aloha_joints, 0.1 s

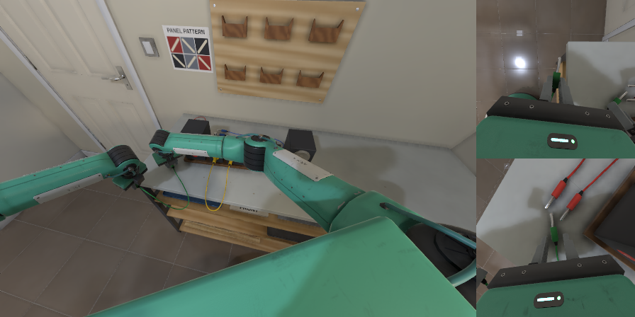R joints 70 -7 -85 54 -124 70 45, 705 154 32, 31 11 -94, 34 -94 0, 31. L joints 78 47 -98 103 -121 83 112, 607 298 52, 21 27 -94, 78 -63 -1, 14. Torso joints 645. Base. Camera 132 -19 634, 64 -19 -75, -28 -96 0
[1.370, 0.826, -1.711, 1.791, -2.105, 1.449, 1.954, 0.12, 1.227, -0.118, -1.480, 0.950, -2.164, 1.228, 0.779, 0.28, 0.645, 0.000, 0.000, 0.000]

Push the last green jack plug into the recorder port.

[1.370, 0.826, -1.711, 1.792, -2.105, 1.449, 1.954, 0.00, 1.221, -0.127, -1.483, 0.927, -2.166, 1.217, 0.772, 0.28, 0.645, 0.000, 0.000, 0.000]
